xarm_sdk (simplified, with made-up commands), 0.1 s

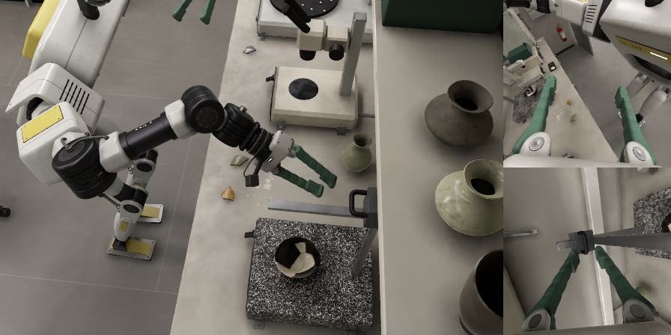R 812 -491 483, 85 -22 -47, -48 0 -87, 34. L 399 78 458, -34 -83 -44, -75 52 -42, 124. Camera 725 -1136 1465, -7 57 -82, 99 11 0
right.set_servo_cartesian([811.7, -490.6, 483.5, -118.4, -6.3, -100.9])
right.set_gripper_position(233)
left.set_servo_cartesian([399.3, 78.3, 458.0, -136.4, -53.0, -162.3])
left.set_gripper_position(850)

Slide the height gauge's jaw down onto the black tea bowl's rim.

right.set_servo_cartesian([830.5, -497.2, 473.5, -118.4, -6.3, -100.9])
right.set_gripper_position(199)
